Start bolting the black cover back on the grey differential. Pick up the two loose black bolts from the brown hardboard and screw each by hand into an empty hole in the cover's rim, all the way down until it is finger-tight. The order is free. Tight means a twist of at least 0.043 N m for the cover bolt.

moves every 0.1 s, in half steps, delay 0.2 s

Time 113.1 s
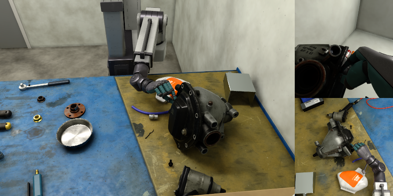C544 R527663418555533423524406477000t516537621i518559621m507533570r492529564l483531557e495667485

R504494499523506508500
R507496498524504507500
R506496497524504507500
R506496497523504508500
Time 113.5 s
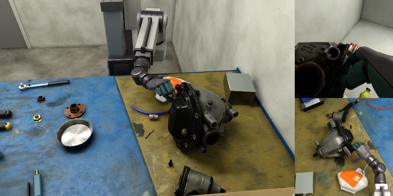C544 R527662418550548428528412461000t515537621i518558621m507533570r492529564l483531557e496660488

R506494497521504507500
R504496499513504504500
hold
Rt505522490i501488496
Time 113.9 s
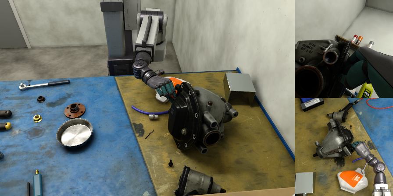C544 R527662418546559434530419449000t515536621i518557621m507533570r492529564l483531557e497654488

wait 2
R503498500t502512495i501494498
R501496501t499500500i501500500r500500499
Rt500499500i500501500r500500501
R500498503i500501500r499500500
R499500504496498499500t501501499r500500499
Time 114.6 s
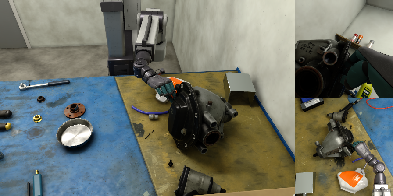C544 R527662418546559434530419449000t515534622i518557621m507533570r492529564l483531557e497654488

R499500507489498497500r500500499
R499500507482496496500i500501500
R499500507476496493500t500502499
R497502506474496492500
